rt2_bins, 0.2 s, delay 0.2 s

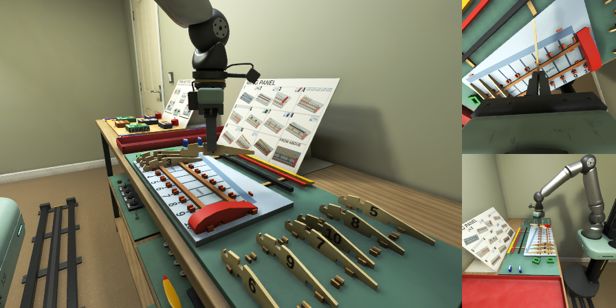R 502 -2 119, 1 0 -100, -48 -88 0, 3. Camera 265 -420 250, 54 78 -30, 82 -57 1

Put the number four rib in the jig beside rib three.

0 117 157 123 129 128 158 255
